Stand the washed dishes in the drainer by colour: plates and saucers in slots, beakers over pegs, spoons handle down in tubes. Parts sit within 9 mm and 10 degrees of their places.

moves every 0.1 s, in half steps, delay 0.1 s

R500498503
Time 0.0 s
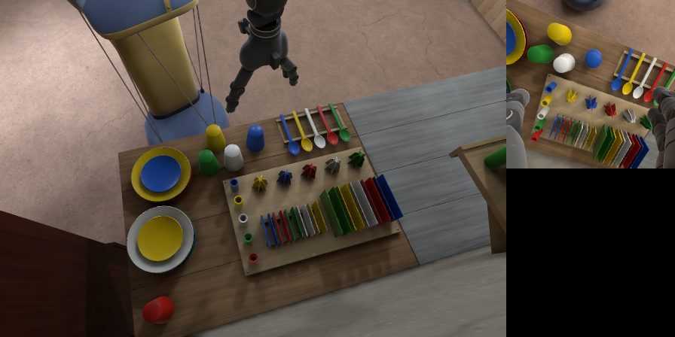C566 R505645368499600501584500554152t500408677i515590678m485590678e402531342

R500494503
R500484503e501490498
R500470503e501474498
R499456504e501462498
R501446506e500458500
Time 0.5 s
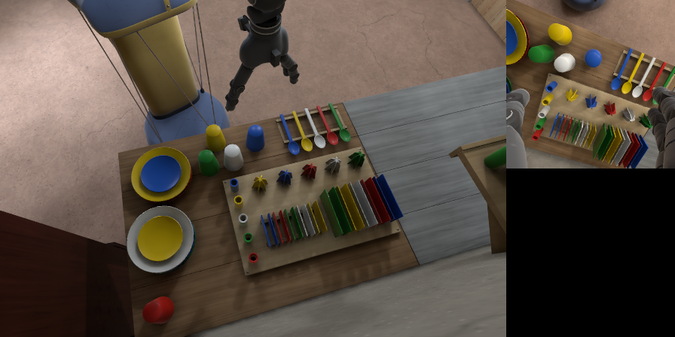C566 R505641368499600501584500554152t500408677i515590678m485590678e402525342

R502446504e500458500
R500454503e501462498
R500458503e502464497
R500458503e502464497
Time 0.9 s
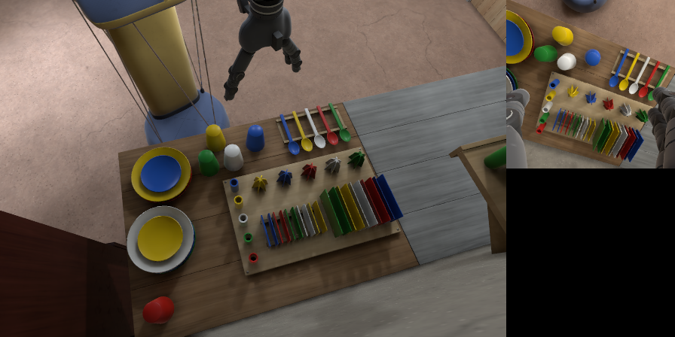C566 R505630369499600501584500554152t500408677i515590678m485590678e402516343

R500456503e502462497
R499454504e501460498
R499454504e501460498
R502454504e501460498
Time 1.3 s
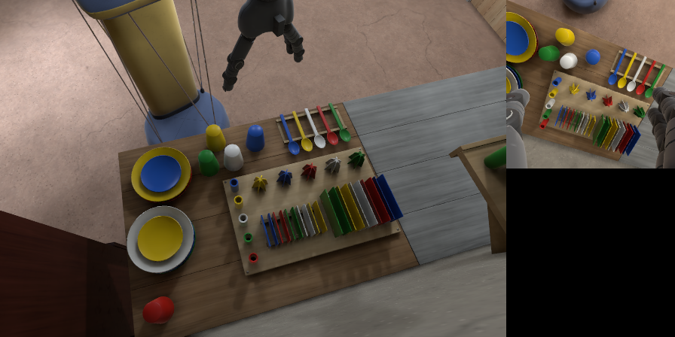C566 R505621368499600501584500554152t500408677i515590678m485590678e402507342

R502454504e503460500
R500458503e502464497
R500466503e504468495
R500480503e504480495
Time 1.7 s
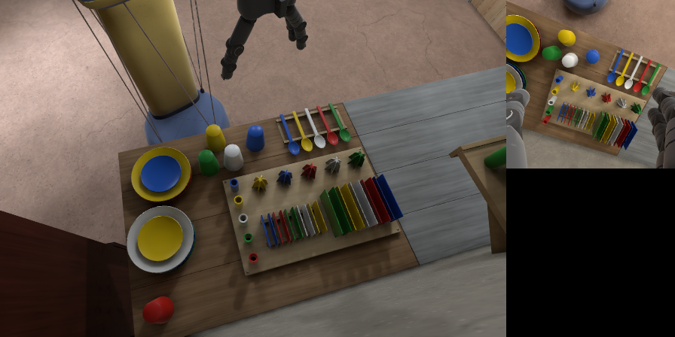C566 R505612368499600501584500554152t500408677i515590678m485590678e402498342

hold
hold
hold
hold
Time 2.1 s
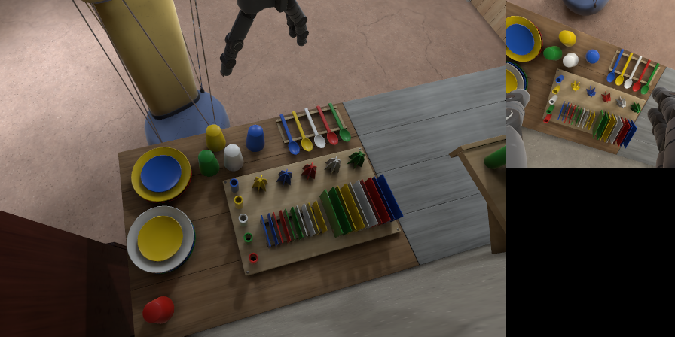C566 R505611368499600501584500554152t500408677i515590678m485590678e402497342

hold
B501502499
B503508497
B507518494
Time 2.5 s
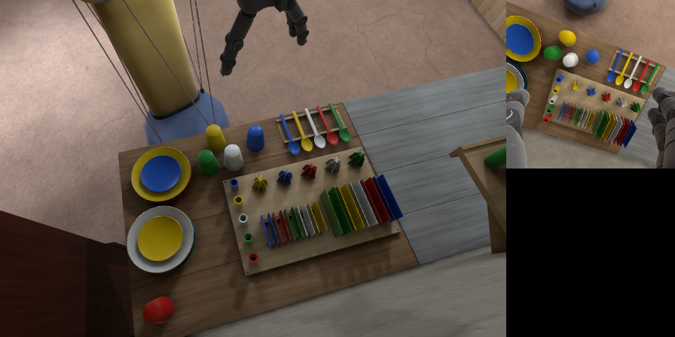C566 R505611368499600501585500553152t500408677i515590678m485590678e403497342

B511527490
B514536487
B517544485
B521551482
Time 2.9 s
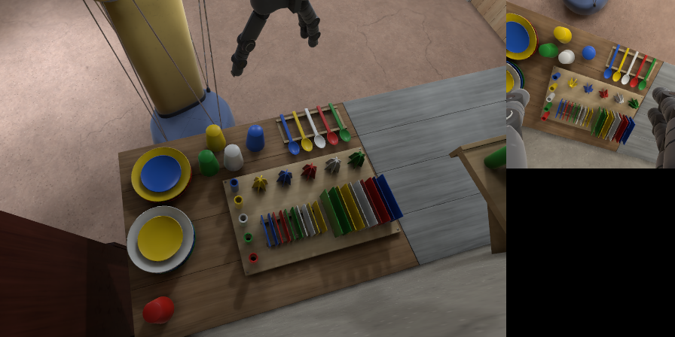C566 R515611367499600501586500551152t500408677i515590678m485590678e414497345

B523556480
B525561478
B526564477
B527565477
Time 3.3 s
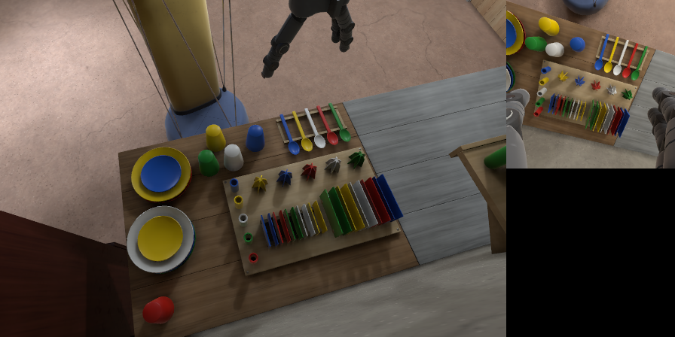C566 R532611364499600501589500546152t500408677i515590678m485590678e429497348

B527565477
B526564478
B525561478
B523557480
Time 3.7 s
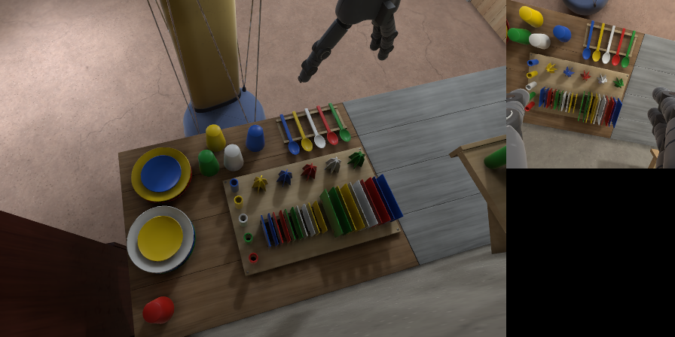C566 R552611360499600501592500540152t500408677i515590678m485590678e447497351

R498496504 B521551482
B518544485
B514536487
B511528490
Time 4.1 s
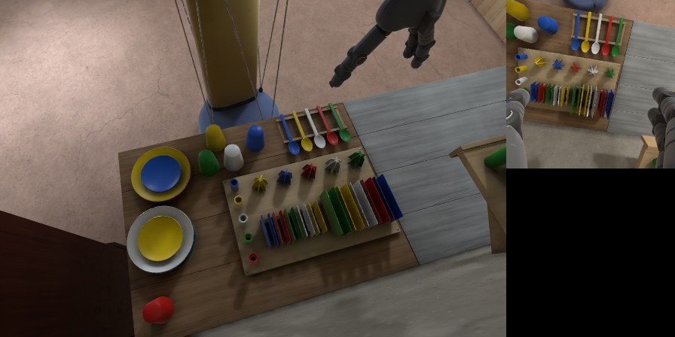C566 R567611356499600501594501535152t500408677i515590678m485590678e460497352

B507519494
B503509497
hold
hold
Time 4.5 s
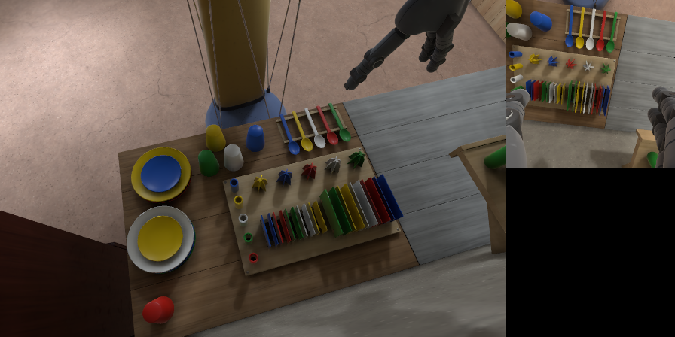C566 R571611355499600501594501533152t500408677i515590678m485590678e464497352

hold
hold
hold
hold
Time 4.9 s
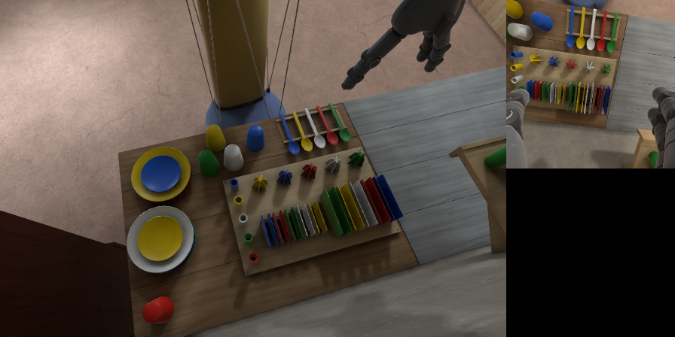C566 R570611355499600501594500533152t500408677i515590678m485590678e464497352

hold
hold
E499500
E486499
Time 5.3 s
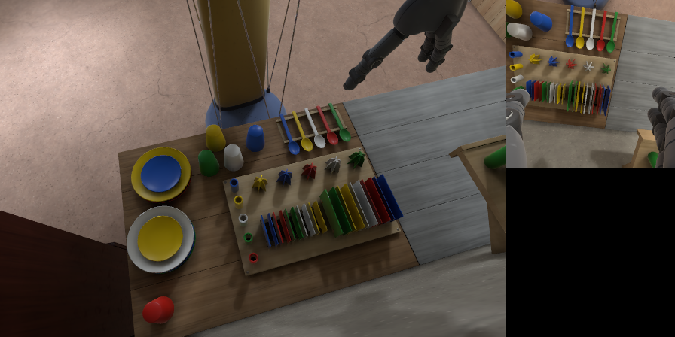C566 R570611355499600501594500533152t500408677i515590678m485590678e464497352

E462496
E437494
E427493
E440494
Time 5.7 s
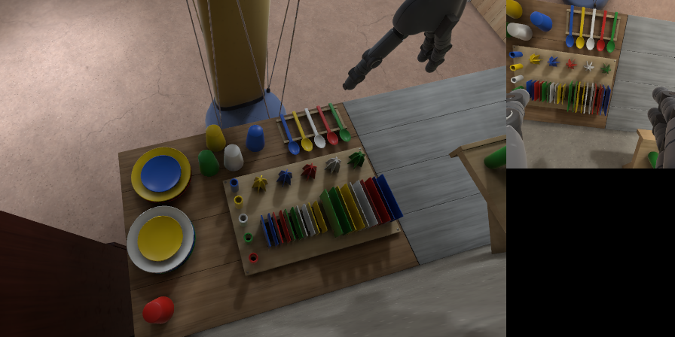C566 R570611355499600501594500533152t500408677i515590678m485590678e464497352

hold
hold
hold
hold
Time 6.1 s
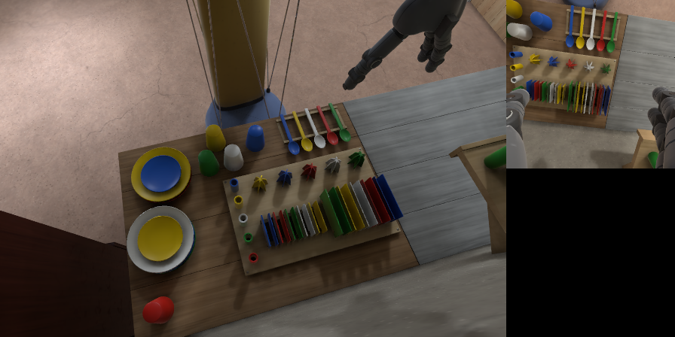C566 R570611355499600501594500533152t500408677i515590678m485590678e464497352

hold
hold
R498500504t500501500i500499500m500499500
R479506511t500509500i500491500m500491500
R457516517t500512500i500488500m500488500
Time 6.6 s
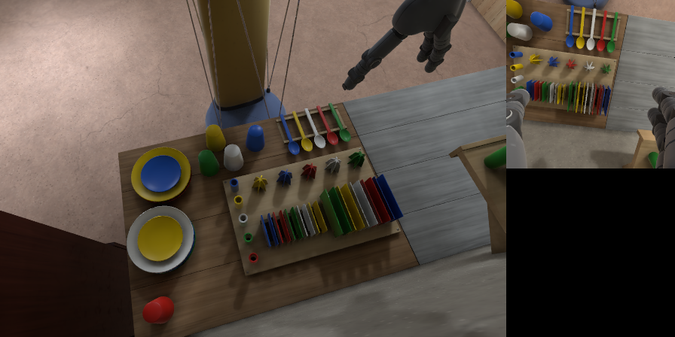C566 R569612355499600501594500533152t500411677i515587679m485587679e462497352

R430546525t500511499i500489499m500489499
R414578530500502500500t500508499i500490499m500490499e434544470
R410596532t500507500i500489500m500489500e434554468
R412600532500504500500t500506500i500488500m500488500e438560468
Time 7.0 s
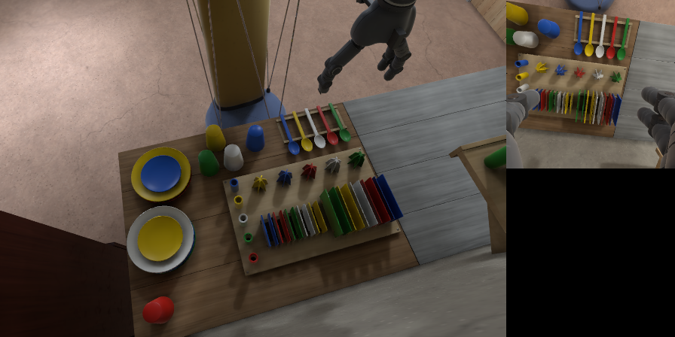C566 R552626360500600500595500532125t500424677i515572678m485572678e449505347

R414604532t500506500i500488500m500488500e442564470
R416604532500502500500t500507500i500488500m500488500e444568472
R416606532500504500500t500508500i500488500m500488500e444572474
R418606533t500508500i500495500m500495500e447572476
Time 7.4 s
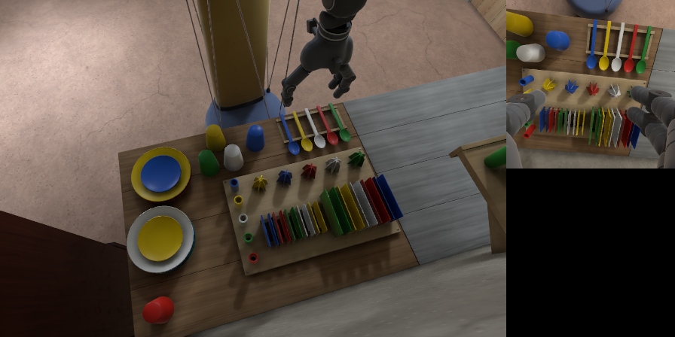C566 R533649366500600500595500530102t500433677i515557678m485557678e438518341

R418608531500504500500t500509500i500495500m500495500
R420608529t500509500i500497500m500497500
R422610529500502500500t500505500i500499500m500499500e447586482
R424610529500502500500t500503500i500494500m500494500e449584487
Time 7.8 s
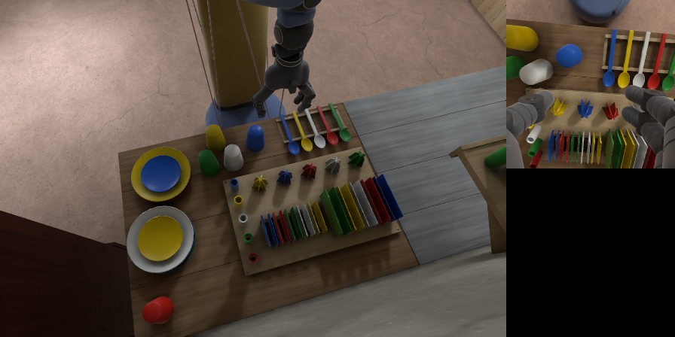C566 R516673372500600500596500528088t500443677i515553678m485553678e428535337

R430610525i500499500m500499500e456590491
R436606524498502500500t500504500e454586493
R455586519t500506500i500497500m500497500
R473560512t500513499i500490499m500490499
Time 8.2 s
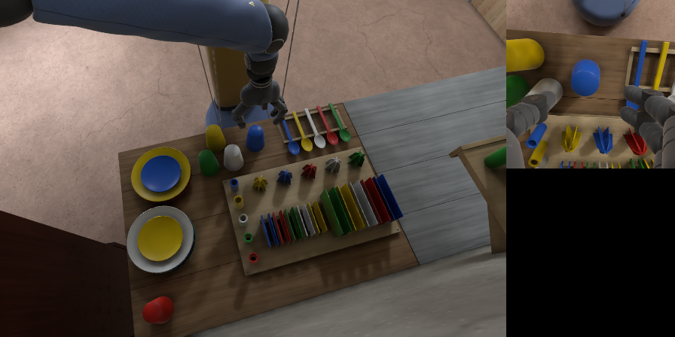C566 R503695376500600500596500527082t500446677i515551678m485551678e420552335

R489532507t500501500i500501500m500501500
Rt500497500
hold
hold
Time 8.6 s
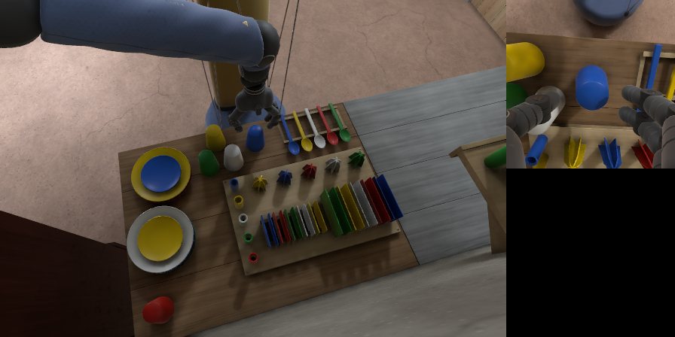C566 R501700376500600500596500527080t500448677i515551678m485551678e420556335

hold
hold
R502496502
R504494504
hold
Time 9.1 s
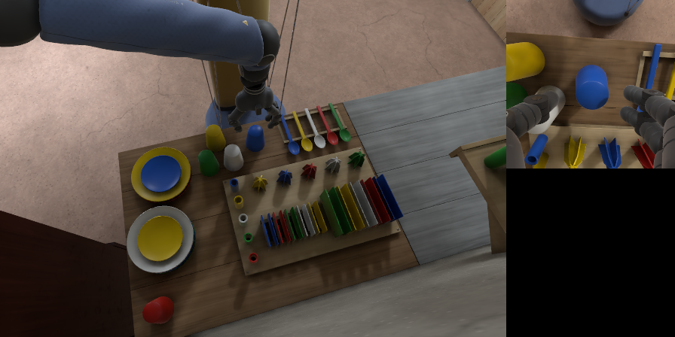C566 R501699376500600500596500527082t500447677i515551678m485551678e420556335

hold
hold
R502522502t500509500i500492500m500492500
R504546502t500512500i500488500m500488500e496554498
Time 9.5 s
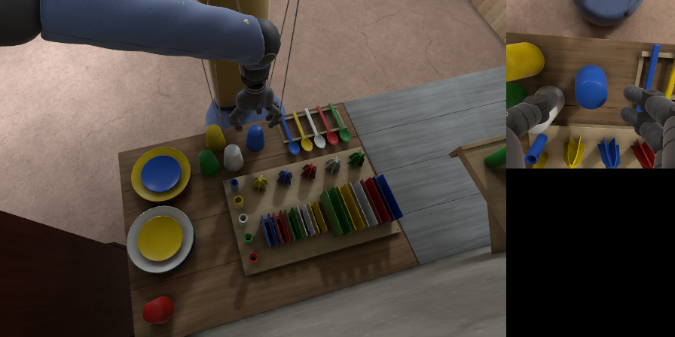C566 R501701377500600500596500527079t500448677i515550678m485550678e420557334

R504556502500500502500t500512500i500488500m500488500
R502548502t500512500i500488500m500488500e484568501
R502528502t500503500i500498500m500498500
Rt500504499i500497499m500497499
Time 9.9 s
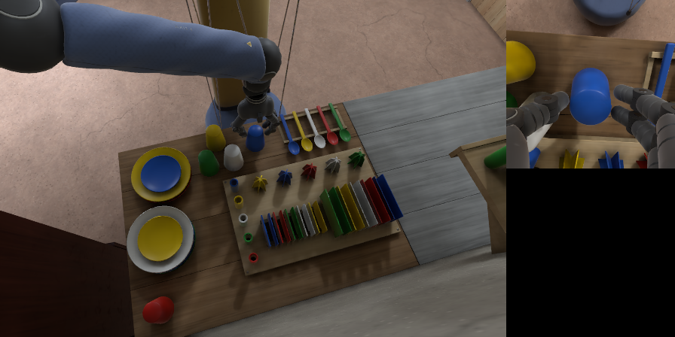C566 R502711377499600500596500527052t500462677i515537678m485537678e419569334

Rt500507498i500494499m500494499
Rt500511498i500491499m500491499
hold
Rt500509498i500494499m500490498
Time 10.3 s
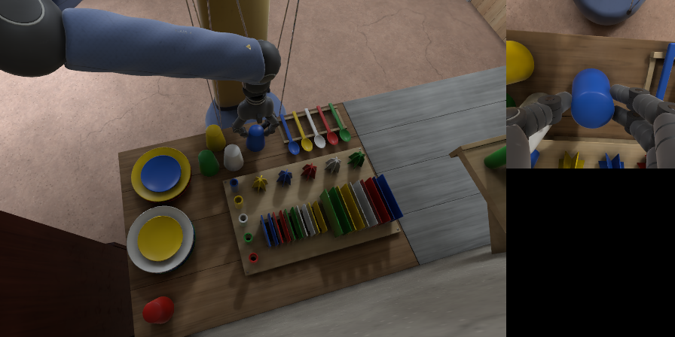C566 R502711377500600500596500527046t500465676i515533678m485536678e419569334

Rt500509498
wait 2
R500474504
R502448498
R515424479e488444503
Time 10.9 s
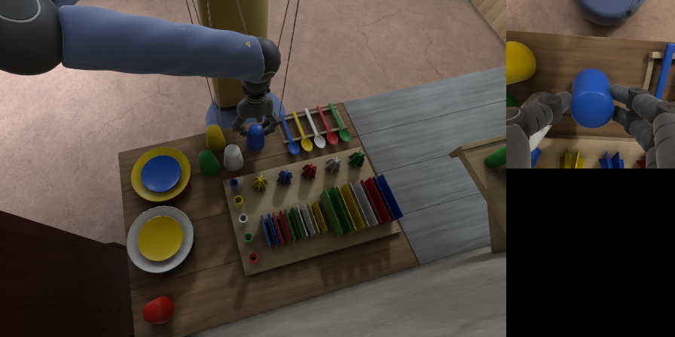C566 R502706376500600500596500527046t500465676i515533678m485536678e418566335

R533416458e496432502
R548418437e506436502
R557428420e514442501
R562448412e518460499
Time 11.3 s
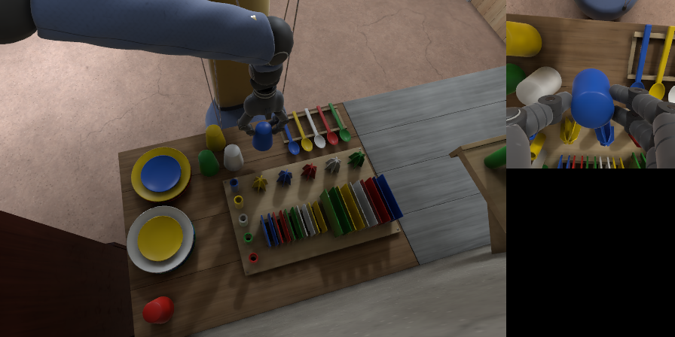C566 R510690364500600500596500527046t500465676i515533678m485536678e420553335

R564454406e528466500
R564474410e532484496
R560488416e540494497
R542506441
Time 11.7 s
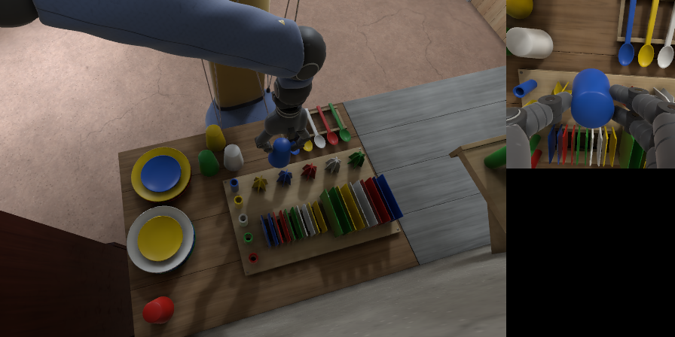C566 R524684344500600501596500527046t500465676i515533678m485536678e428547334

R522524469
R509516491
R502506500
hold
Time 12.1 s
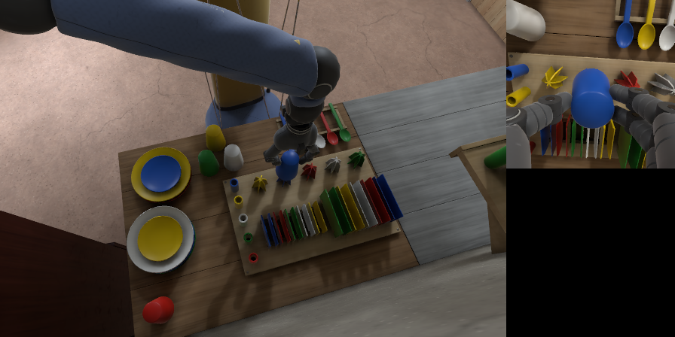C566 R527687340500600500596500527046t500465676i515533678m485536678e431550334

hold
hold
hold
R502526500
R502554496
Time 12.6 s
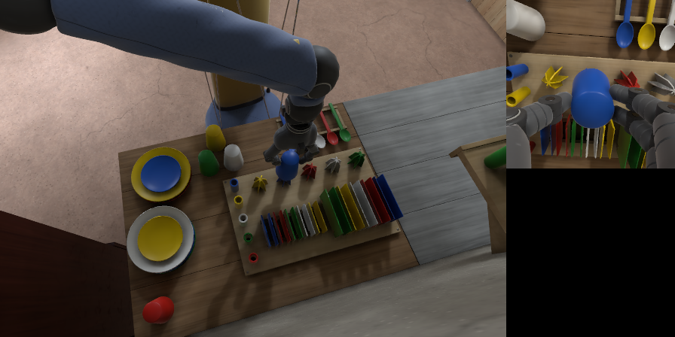C566 R527687340500600500596500527046t500465676i515533678m485536678e431551334

R502576496e516556495
R502578498e514554495
R502566502e510548499
R502546504e504534498
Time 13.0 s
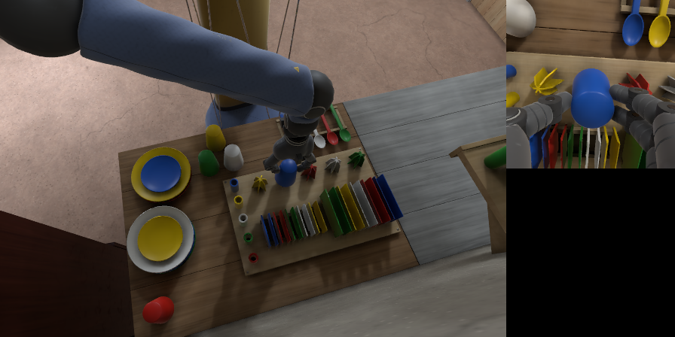C566 R527703339499600501596500527046t500465676i515533678m485536678e435561333

R500526506
hold
hold
hold
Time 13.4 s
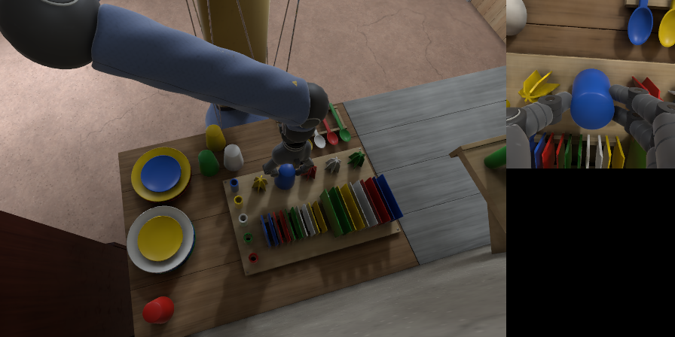C566 R527708339500600500596500527046t500465676i515532677m485536678e435563333

R502498502
hold
hold
hold
R502498502
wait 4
Rt500504500i500498500m500496500
R502502504t500499500i500501500m500501500
R502504504t500498500i500502500m500502500
Rt500497500i500503500m500503500
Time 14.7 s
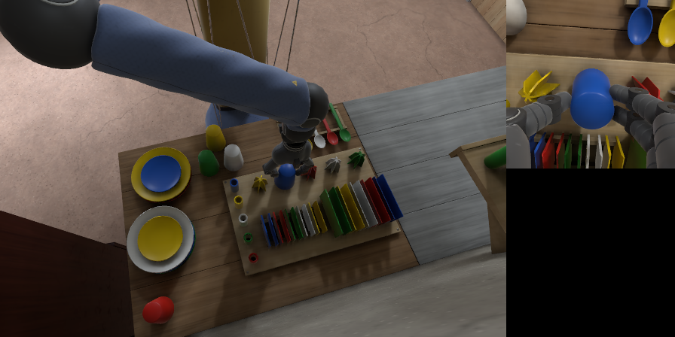C566 R527708339500600500596500527049t500463676i515533677m485537678e435564333

Rt500497500i500504500m500503500
Rt500491500i500510500m500509500
Rt500485500i500516500m500514500
Rm500511500
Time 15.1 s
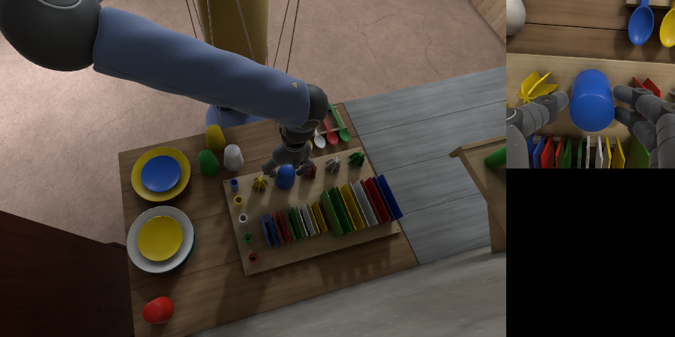C566 R527708339500600500596500527067t500455676i515543678m485546678e435564333

hold
hold
hold
hold
R500482502
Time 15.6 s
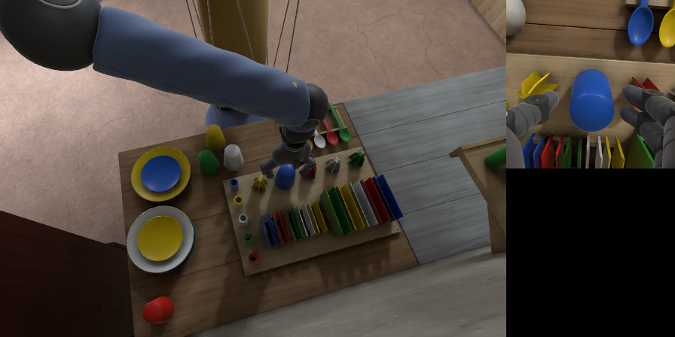C566 R527708339500600500596500527081t500447676i515551677m485551678e435564333

R500456502
R486432505500504500500
R459418509500510500500e445446506
R427428517500522500500
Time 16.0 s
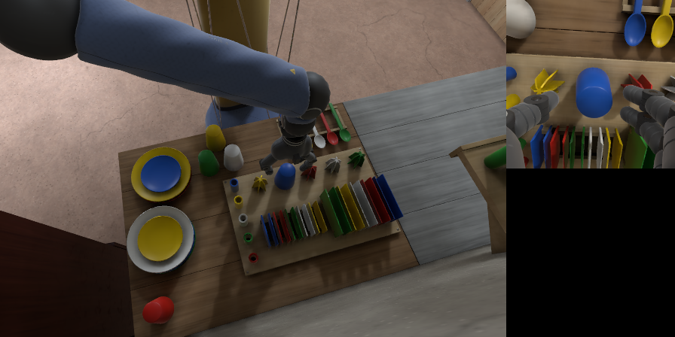C566 R523696340500600500597500524081t500447676i515551677m485551678e428556333

R402452522502538500500
R390478523502548500500
R394488521502550500500e394500525
R402494522502550502500e400504527
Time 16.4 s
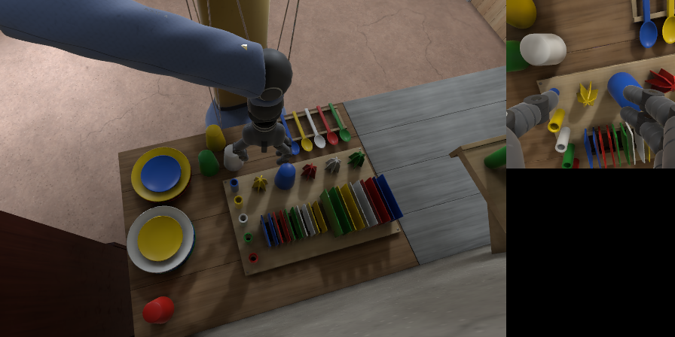C566 R501690344501600500600499493081t500447676i515551677m485551678e405553338

R406498522500550502500e400512531
R402504524500550502500e399514535
R396506523500550500500e395510543
R392518525502546500500
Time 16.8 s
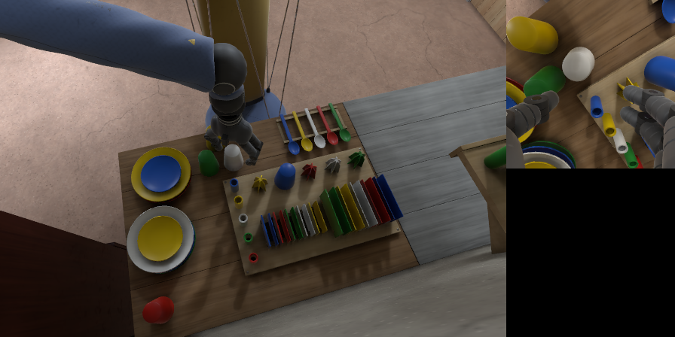C566 R480691348501600500590499457081t500447676i515551677m485551678e384555345

R392528525502538500500
R414534520500524502500
R447536513
R478526507
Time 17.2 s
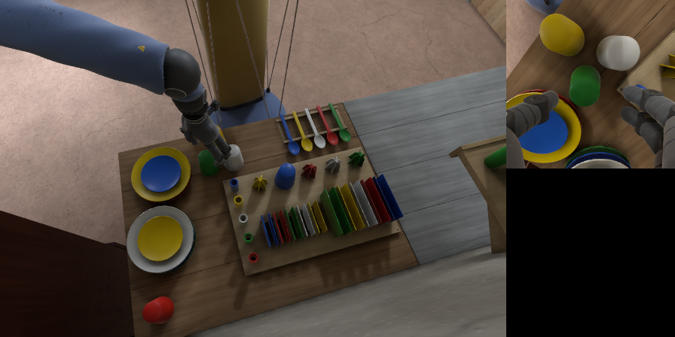C566 R462698352501600500581500441081t500447676i515551677m485551678e367561354

hold
hold
R502498504
Rt500501500i500499500m500499500
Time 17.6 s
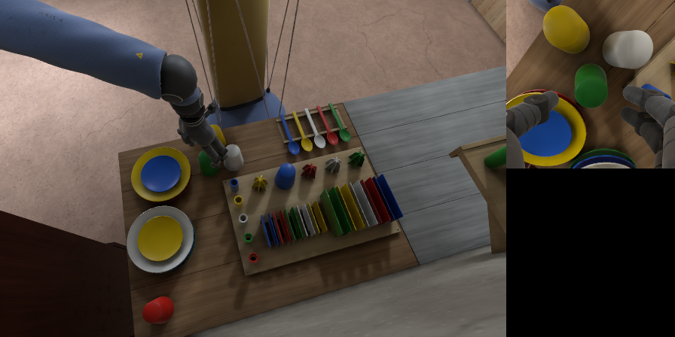C566 R461700352500600500581500441081t500447676i515551677m485551678e366562355

R502506504500504500500t500510500i500490500m500491500
R504516504500512500500t500512500i500488500m500488500e504510496
R506528504500516500500t500512500i500488500m500488500e508514495
R506536504500512500500t500512500i500489500m500488500
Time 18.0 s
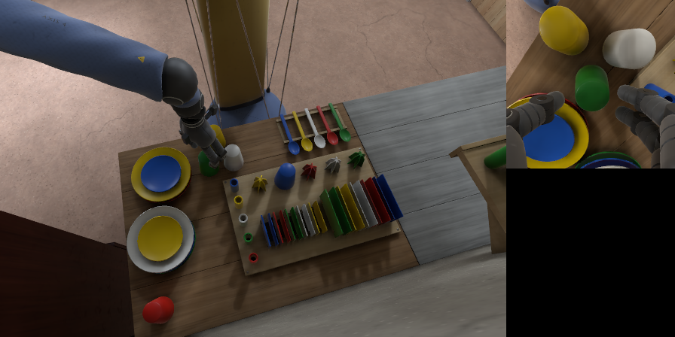C566 R462703352500600500576500435060t500458676i515541678m485541678e368563354

R502540504500506500500t500501500i500500501m500499500
R502536504t500503500i500497500m500497500
R502524504t500504500i500496500m500496500
Rt500505500
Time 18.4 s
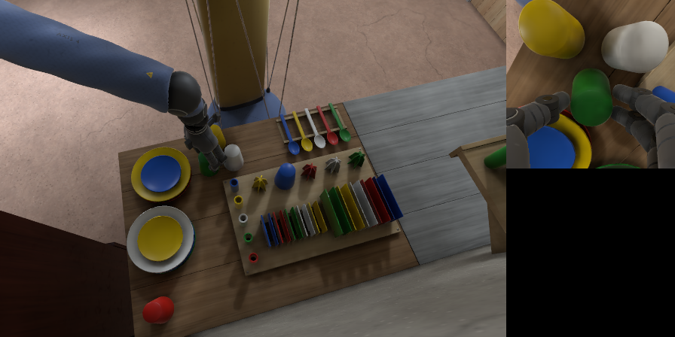C566 R462711352500600500575500434050t500463676i515536678m485536678e370568352

Rt500499500i500495500m500501500
Rt500502500i500499500m500498500
Rt500507498i500497499m500495499
Rt500511497i500495498m500492498
Rm500491498
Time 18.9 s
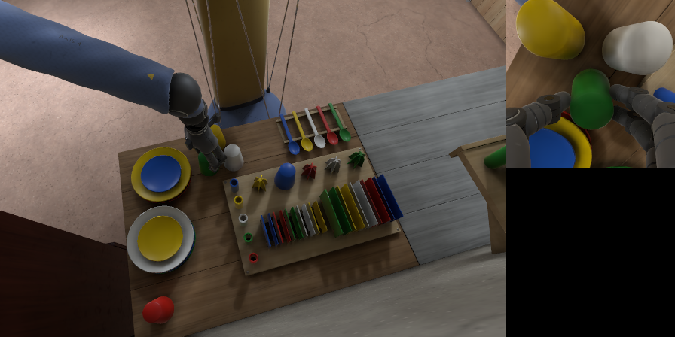C566 R462711352500600500575500434047t500464676i515533678m485536678e369568353

Rt500510498i500494499
hold
R500480502
R500452502
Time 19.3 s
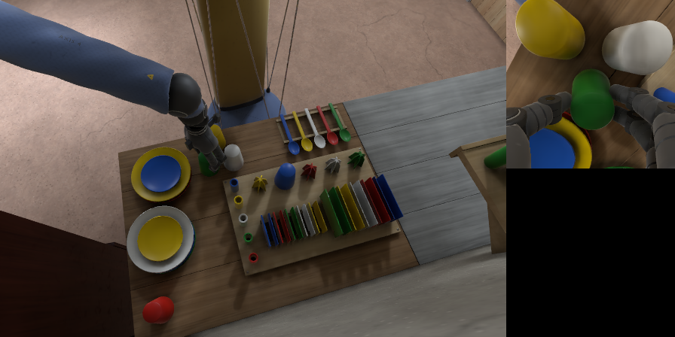C566 R462710352500600500575500434046t500465676i515533678m485536678e369568353

R504416502
R512386505e485438511
R520368501e493422508
R530364502e502424504
